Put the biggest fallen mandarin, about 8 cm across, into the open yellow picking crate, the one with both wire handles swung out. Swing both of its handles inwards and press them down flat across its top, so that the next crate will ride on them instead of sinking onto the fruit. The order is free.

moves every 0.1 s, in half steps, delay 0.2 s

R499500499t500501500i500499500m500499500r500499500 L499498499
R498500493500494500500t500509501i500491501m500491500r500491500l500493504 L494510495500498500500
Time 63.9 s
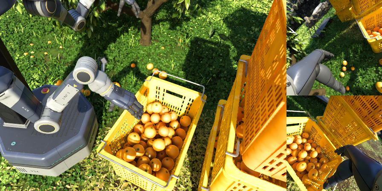C548 R485651369500600500600500491096t515488623i521606624m504606625r487607622l472604602e409658363 L479637543500600500400500510096t515512623i521394624m504394625r487393622l472396602e404636519

R500502486499486501500t500511501i500487501m500488500r500488500l500491505 L487530490500494500500
R501504476494478503500t500515501i500486501m500488500r500488500l501491504 L480556484500490500500
R500506467493470504500t500513500i500488500m500488500r500488500l501490504 L475576480500488500500
R499508463495466506500t500512500i500489500m500488500r500488500l500492503 L471584475500486500500
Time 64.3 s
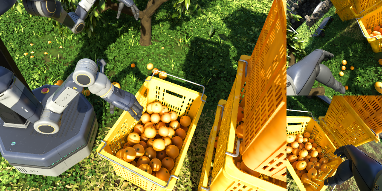C548 R485651366499600498600501500079t515500624i521592626m504595625r488595622l472596607e410658362 L477644541500600500400500505096t515512623i521394624m504394625r487393622l472396602e401641515

R499510463495466506500t500513500i500489500m500488500r500488500l500487502 L469586474501484499500
R499508463493466504500t500512500i500488500m500488500r500488500l500488500 L469588474501484499500
R500508465492464506500t500510500i500488500m500488500r500488500l500490499 L470590477500484500500
R500508465492464506500t500508500i500494500m500493500r500495500l500492499 L471590475500484500500
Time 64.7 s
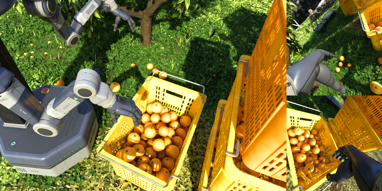C548 R484653358496600492596506526049t515515624i521578626m504580625r488580622l473581610e412657358 L470664536501600500400501494096t515512623i521394624m504394625r487393622l472396602e393654498

R499510463495466506500t500502500i500496500m500495500r500495500l500495500 L469588474500486500500
R499508463495466506500t500503500m500497500r500497500 L468588476501486501500
R499508463492464506500i500497499m500498499l500499500 L470588477501484501500
R499508463492464506500t501509498i500494499m500497499 L469590474500484500500
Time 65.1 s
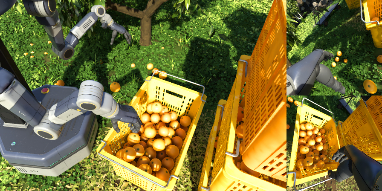C548 R484655350494599485586513550034t515522624i521570626m504571625r488572622l472573609e415655354 L464684531500600500402500482096t515512623i521394624m504394625r487393622l472396602e389662478

R498508465493466504500t500501500i500501500m500499500 L469590474500484500500
R498508465495466506500i500502500 L468590476500484500500
R500508465495464506500 L470590477500486500500
R500510465492464506500i500501500 L471588475500486500500e493494444
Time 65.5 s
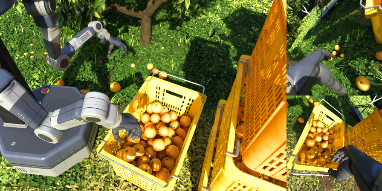C548 R484657342494598479569519570029t515525624i521569625m504570625r488571622l472573609e419653349 L457704526500600500405500470096t515512623i521394624m504394625r487393622l472396602e388663458

R498510465492466506500 L471586475501484501500e491492454
R498506470493472504500 L475574480501488501500
R499504477497478503500e502490466 L480554486500490500500
R500502486499486501500e498494468 L488530492
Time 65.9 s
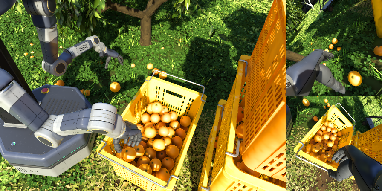C548 R484659334496596472548526584031t515524624i521570625m504570625r488571622l472573609e421650344 L451722521500600500408500460096t515512623i521394624m504394625r487393622l472396602e387662448

L496510496500498500500
hold
hold
hold
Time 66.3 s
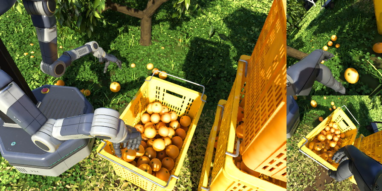C548 R484660333497596471543527586031t515524624i521570625m504570625r488571622l472573609e421649340 L450726520500600500409500458096t515512623i521394624m504394625r487393622l472396602e387662446

hold
hold
L500498503
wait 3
R499504501 L500504500
R499516501e501516499 L500516500e501516499
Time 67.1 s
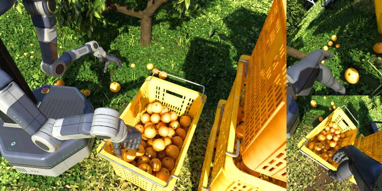C548 R484660333497596471543527586031t515524624i521570625m504570625r488571622l472573609e421649340 L450726520500600500409500458096t515512623i521394624m504394625r487393622l472396602e387662446

R500532500e501534499 L500532500e500534497
R499544499e500544500 L499546499e499544499
R499550499e496546502 L499552499e499542501
R499546501e497542500 L500546500e500540500
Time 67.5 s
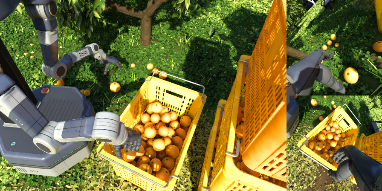C548 R484667333497596471543527586031t515524624i521570625m504570625r488571622l472573609e421656340 L450733520500600500409500458096t515512623i521394624m504394625r487393622l472396602e387668446

R500540500e500540500 L500540500e500540500
R500536500e501540499 L500538500e500540500
R500538500e501540499 L500538500e500540500
R499536499e501540499 L500536500e499540499
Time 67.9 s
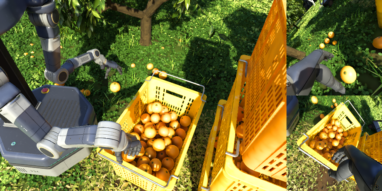C548 R484676333497596471543527586031t515524624i521570625m504570625r488571622l472573609e420665340 L450743520500600500409500458096t515512623i521394624m504394625r487393622l472396602e387677447

R499530499e506538500 L499530501e500540497
R499514501e507524498 L499516499e500528497
R499502501
L500498500
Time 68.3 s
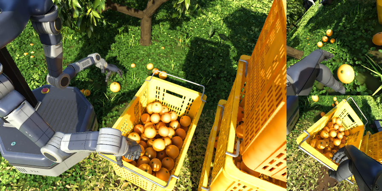C548 R484683333497596471543527586031t515524624i521570625m504570625r488571622l472573609e421672340 L450749520500600500409500458096t515512623i521394624m504394625r487393622l472396602e387685446

hold
hold
L500522503t500499500i500501500m500502500r500502500l500501501
L500546503t500498500m500501500r500505500l500503502
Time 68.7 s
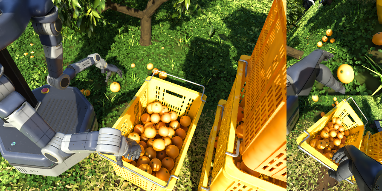C548 R484683333497596471543527586031t515524624i521570625m504570625r488571622l472573609e421672340 L450749520500600500409500458096t515512623i521394624m504394625r487393622l472396602e387685446

L501566501t500492502i500504501m500503500r500504500
L503576503501500499500t500497501i500503501m500503500
L501572501m500503500
L500558500t500496500i500505500m500504500r500504500l500503501
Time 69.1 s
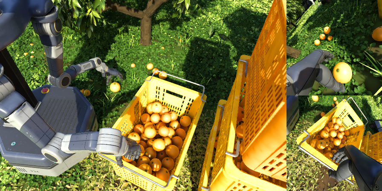C548 R484683333497596471543527586031t515524624i521570625m504570625r488571622l472573609e421672340 L450762520500600500409500458095t515507624i521398625m504397625r488398622l472399604e387686450

L500546500t500495500i500505500m500505500r500505500l500504502
L500538500i500505500m500505500r500505500
L500522500t500496500i500505500m500505500r500505500l500504502
L500506500m500505500r500504500l500501501
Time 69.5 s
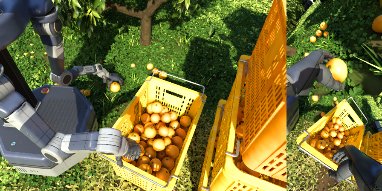C548 R484683333497596471543527586031t515524624i521570625m504570625r488571622l472573609e421672340 L450774520500600500409500458085t515502624i521404625m504402625r488402622l472402606e388686455

Lt500496500i500502500m500501500r500503500l501503501
Lt500490500i500504500m500502500r500506500l501505502
Lt500485501i500507501m500503500
Lt500486501i500508501m500504500
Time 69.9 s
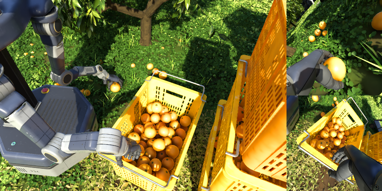C548 R484683333497596471543527586031t515524624i521570625m504570625r488571622l472573609e421672340 L450775520500600500409500458077t515498624i521407625m504406625r488407622l473408608e388686456

Lt501486500i500510501m500506500r500503500l500502501
Li500511500
hold
Lm500504500
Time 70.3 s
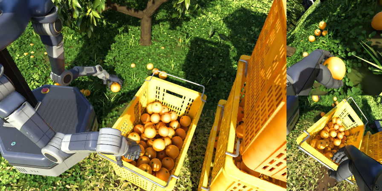C548 R484683333497596471543527586031t515524624i521570625m504570625r488571622l472573609e421672340 L450775520500600500409500458072t515495625i521408626m504408625r488412622l473411609e388686456

L501492501
L500472500500502500500
L500446497500504500500
L505416491500506500500
